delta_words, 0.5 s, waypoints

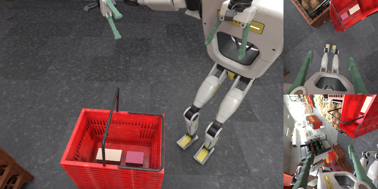R -110 391 810, 45 41 -79, -14 91 40, 124. L 314 382 615, 0 100 0, -68 0 73, 124. Camera 1669, 0 72 70, 100 0 0

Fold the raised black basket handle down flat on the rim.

R right 77 down 25 near 185 tipaway 1 ccw 23 tipleft 20 L right 0 tipaway 0
